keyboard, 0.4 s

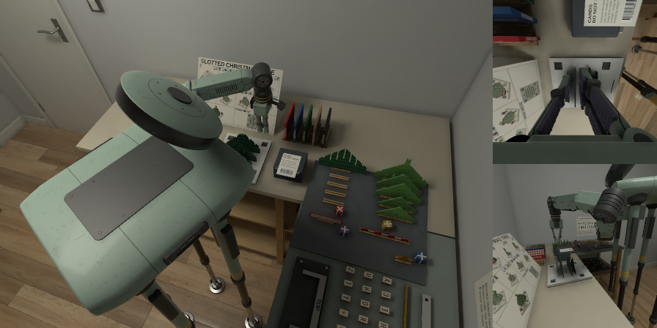R -7 909 931, -1 100 0, -33 0 -94, 14. Base. Camera 1097, -7 77 63, 100 9 0

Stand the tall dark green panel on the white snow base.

> d86 r5 s28
